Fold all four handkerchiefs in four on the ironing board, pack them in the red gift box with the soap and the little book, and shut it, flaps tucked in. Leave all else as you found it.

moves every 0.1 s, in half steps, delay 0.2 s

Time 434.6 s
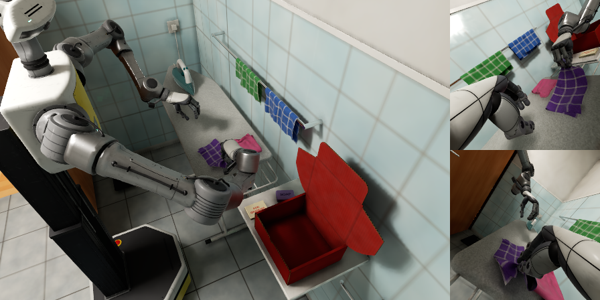C544 R487722473484592535462461584000t517542635i524554636m507554637r489551631e480651360 L445710534534594496406534510033t515474634i525425636m507425635r489424632e349628587

R486452517492508498500t503524490 L477484562500510500500
R488454518493508496500t503524490 L479484557500510500500
R488456518493508496500t503524490 L482484551499510498500
R490458516492508498500t503524490 L485488546500508500500
R491460514494508499500t503524490 L485492548501506502500
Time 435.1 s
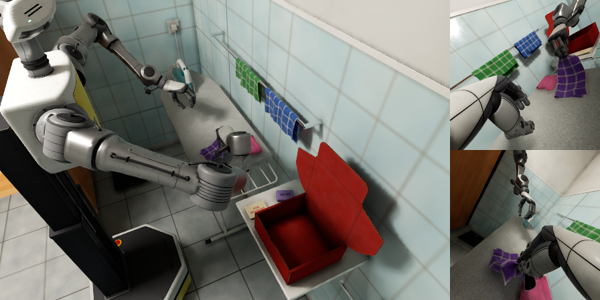C544 R484711478489595530467468589000t517542635i524554636m507554637r489551631e484637362 L440706548534594493408535518033t515474634i525425636m507425635r489424632e331623586

R491464512495506497500t503524490 L488490544
R489458514494510499500t503524490 L484490550500504500500
R487446520492518498500t503524490 L485484556500508498500e457580474
R486440525490522498500t503524490 L483482564500510498500e471570477
R485436527490522498500t503524490 L482482568500508498500e487550485
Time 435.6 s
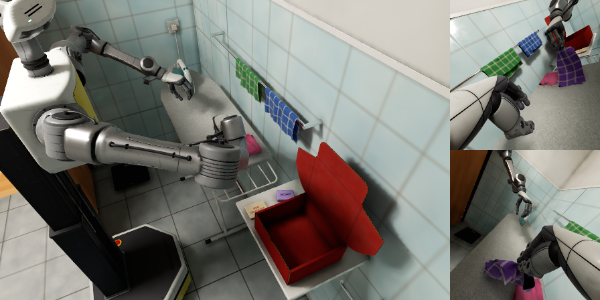C544 R482699483493597525476474594000t517542635i524554636m507553636r489551631e488621367 L436704563533594491409534524033t515474634i525425636m507425635r489424632e315636581

R486438525492520498500t503524490 L485484562500506500500e500536492
R489442522492520498500t503524490 L488486553500506500500
R491456514494514499500t503524490 L491488537502506500500
R494470509496510499500t503524490 L495492523
R496486501t503524490 L498494510
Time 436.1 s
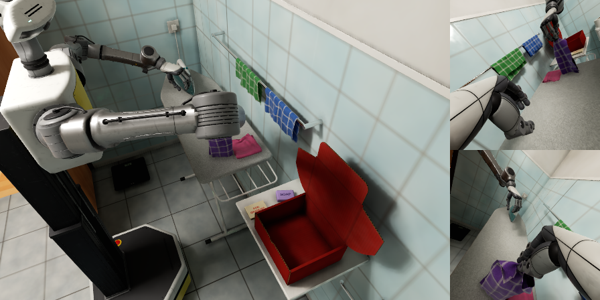C544 R479684490499598518494482598000t517542635i524554636m507553636r489551631e487595378 L432700579532594489411534531033t515474634i525425636m507425635r489424632e311642578

Rt503524490 L498496501500500500500
R499500496t503524490 L499498498
Rt503524490
Rt503524490
Rt503524490
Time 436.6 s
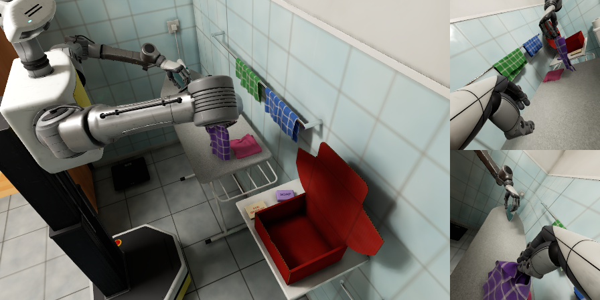C544 R479682490499598518495482598000t517542635i524554636m507553636r489551631e487592380 L432700580532594488411534531033t515474634i525425636m507425635r489424632e311642578

Rt503524490
Rt503524490
Rt503524490
R499500496t503524490
Rt503524490
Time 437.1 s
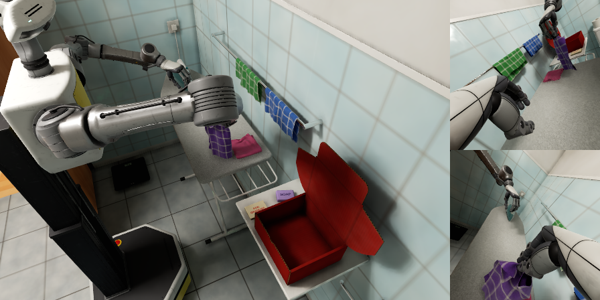C544 R479682490499598518495482598000t517542635i524554636m507553636r489551631e487592380 L432700580532594489411534531033t515474634i525425636m507425635r489424632e311642578

Rt503524490
Rt503524490
Rt503524490
Rt503524490
Rt503524490
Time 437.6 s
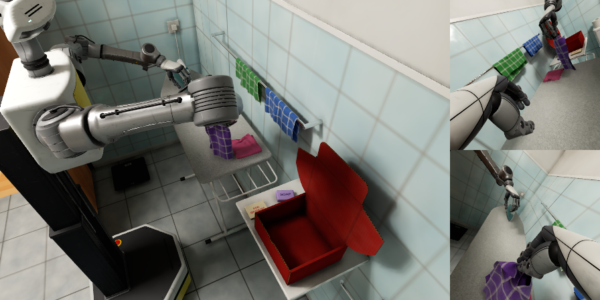C544 R479682491499598518495482598000t517542635i524554636m507553636r489551631e487591380 L432700581532594489411534531033t515474634i525425636m507425635r489424632e311642578

Rt503524490
Rt503524490
Rt503524490
Rt503524490
Rt503524490
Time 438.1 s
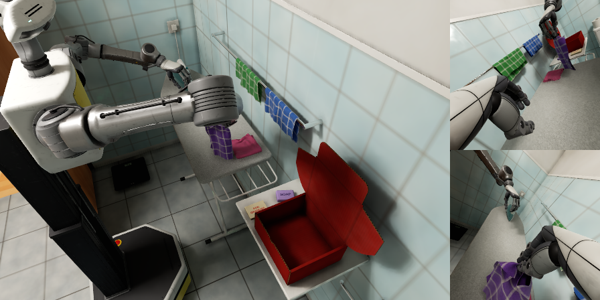C544 R479682490499598518495482598000t517542635i524554636m507553636r489551631e487591380 L432700581532594489411534531033t515474634i525425636m507425635r489424632e311642578

Rt503524490
Rt503524490
Rt503524490
Rt503524490
Rt503524490
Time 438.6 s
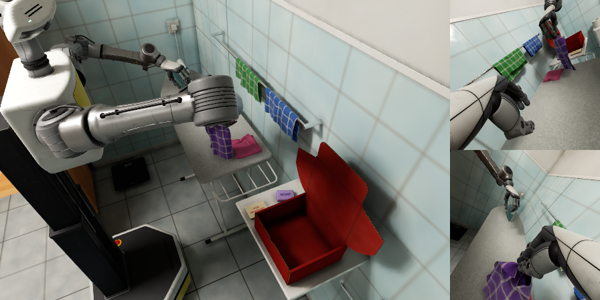C544 R479682490499598518495482598000t517542635i524554636m507553636r489551631e487592380 L432700581532594489411534531033t515474634i525425636m507425635r489424632e311642578

Rt503524490
Rt503524490
Rt503524490
Rt503524490
Rt503524490
Rt503524490
Rt503524490
Rt503524490
Rt503524490
Rt503524490e504510519
Rt503524490e504516517
Rt503524490e505520515
Rt503524490e505522514
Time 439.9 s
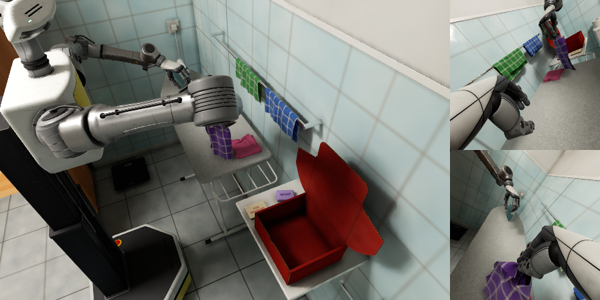C544 R479682491499598518495482598000t517542635i524554636m507553636r489551631e487592379 L432700581532594489411534531033t515474634i525425636m507425635r489424632e311642578

Rt503524490e505524514
R496502499500502498500t503524490 L496498499
R495502503t503524490 L494498501
R493498511500504500500t503524490 L491496504
R490498518500508502500t503524490 L488492507
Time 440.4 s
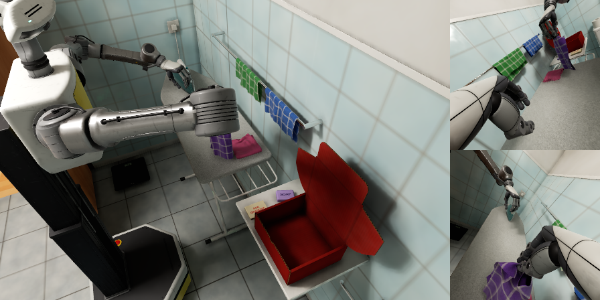C544 R479682491499598518496482598000t517542635i524554636m507553636r489551631e487597377 L432700581532594489411534531033t515474634i525425636m507425635r489424632e311642578

R485496527500512502500t503524490e506516546 L485490513
R483496537501514502500t503524490e506524555 L482488516502502500500
R481498545501516502500t503524490 L479484520
R479498555501518502500t503524490 L474484523500502500500
R475496562501522504500t503524490 L471484528
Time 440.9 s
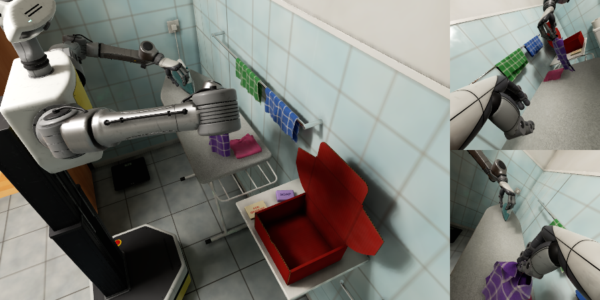C544 R475681500499598518507483598000t517542635i524554636m507553636r489551631e488600384 L428697585532594489411534532033t515474634i525425636m507425635r489424632e308639578

R473494570503524505500t503524490 L468482530500502500500
R471496573503526505500t503524490 L470480530
R470498575501526504500t503524490 L470480530502502500500
R472498576501526502500t503524490e479520608 L470482530500504500500
R472498578503526503500t503524490e472516611 L470484530
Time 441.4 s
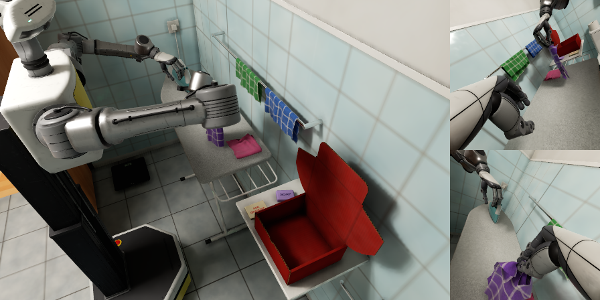C544 R469680517498598518526483595000t517542635i524554636m507553636r489551631e487607402 L422693593532594488412534533033t515474634i525425636m507425635r489424632e305636577

R471498581503524503500t503524490e466520611 L470484530500502500500
R470500583501522504500t503524490e457522615 L470484532502504500500
R467502589501522504500t503524490e450522616 L469486534500504500500
R466500595503522503500t503524490e439524619 L469484534500504500500
R468502595503520503500t503524490e432522618 L469486534500506500500
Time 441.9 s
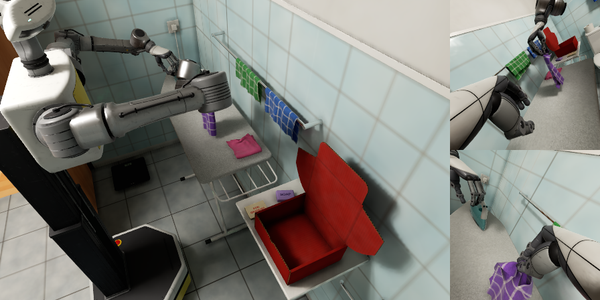C544 R461680542497598519549484586000t517542635i524554636m507553636r489551631e479610426 L414688603532594487414534537033t515474634i525425636m507425635r489424632e303634577

R468500593501520502500t503524490e422522615 L470486532
R471502581501520502500t503524490e420528605 L474490525502504500500
R473502570503520503500t503524490e421528592 L477490519502506500500
R480502549503520503500t503524490e429522576 L483490512
R484506531501518502500t503524490e436518565 L488496506500504500500
